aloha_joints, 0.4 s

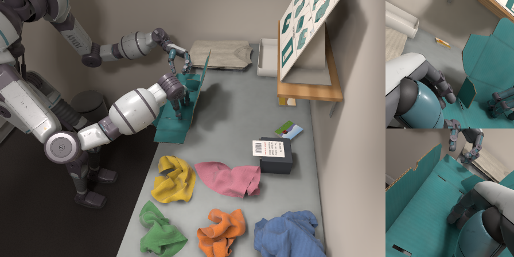R joints 67 25 -49 91 72 -74 -47, 699 17 823, 7 1 -100, -1 100 1, 72, tips 21 12 153, 30 104 155, 6 104 155. L joints 19 23 15 108 78 -60 16, 626 272 860, 12 -89 -45, -99 -12 -4, 29, tips 21 -33 153, 30 -83 154, 6 -83 154. Torso joints 473. Base. Camera 1023 -957 1728, -19 68 -71, 98 21 -7
[0.325, 0.393, 0.255, 1.887, 1.370, -1.052, 0.281, 0.25, 0.021, -0.033, 0.153, 0.030, -0.083, 0.154, 0.006, -0.083, 0.154, 1.163, 0.441, -0.855, 1.595, 1.250, -1.288, -0.825, 0.61, 0.021, 0.012, 0.153, 0.030, 0.104, 0.155, 0.006, 0.104, 0.155, 0.473, 0.000, 0.000, 0.000]

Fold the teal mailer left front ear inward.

[0.116, 0.362, 0.344, 2.040, 1.445, -1.050, 0.241, 0.26, 0.021, -0.033, 0.153, 0.029, -0.084, 0.154, 0.006, -0.083, 0.154, 1.158, 0.437, -0.866, 1.576, 1.244, -1.283, -0.847, 0.61, 0.020, 0.013, 0.153, 0.032, 0.107, 0.155, 0.006, 0.104, 0.154, 0.472, 0.000, 0.000, 0.000]
